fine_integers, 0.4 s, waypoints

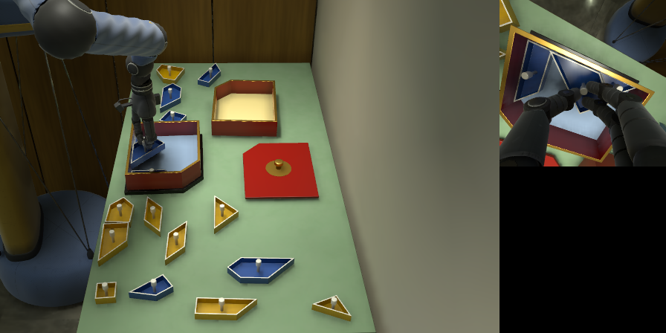R 392 -418 890, -1 0 -100, -21 98 1, 3, tips 0 -14 177, 15 15 179, -15 9 177. Base. Camera 350 -1903 1955, 19 76 -62, 97 -23 2
39237,-41815,89044,3264,-31118,-89,303,0,-1354,17700,1517,1501,17872,-1517,896,17734,0,0,0

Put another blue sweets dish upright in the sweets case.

39068,-41773,87017,3270,-31160,-115,0,0,-926,17502,1517,942,17674,-1517,903,17730,4,6,1
